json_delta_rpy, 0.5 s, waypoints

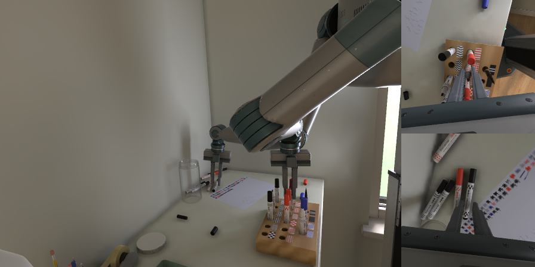R 559 -401 33, 12 -1 -99, -98 13 -12, 22. L 273 -104 104, 0 0 -100, -100 9 0, 15. Base. Camera 476 742 530, 12 -97 -21, -99 -11 -8

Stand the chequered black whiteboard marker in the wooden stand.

{"right": {"position": {"x": 2.2, "y": 0.0, "z": -18.0}, "rotation": {"roll": -0.1, "pitch": -0.2, "yaw": 0.0}}, "left": {"position": {"x": -0.2, "y": 0.1, "z": -2.2}, "rotation": {"roll": -0.1, "pitch": 0.1, "yaw": 0.0}, "grip": 0.08}}
